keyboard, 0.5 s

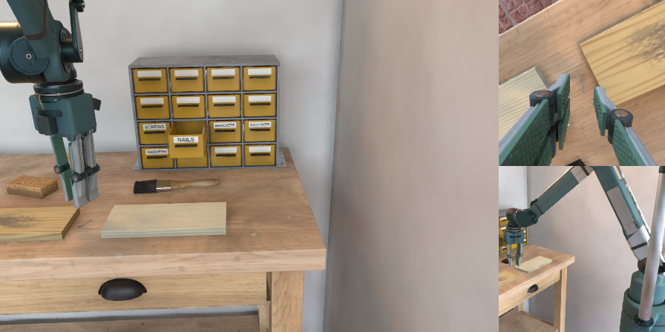R -372 395 867, 0 100 2, -90 0 43, 32. Camera 480, 0 37 93, 100 1 0

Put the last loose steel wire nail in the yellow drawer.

> a2 f4 s4 q1
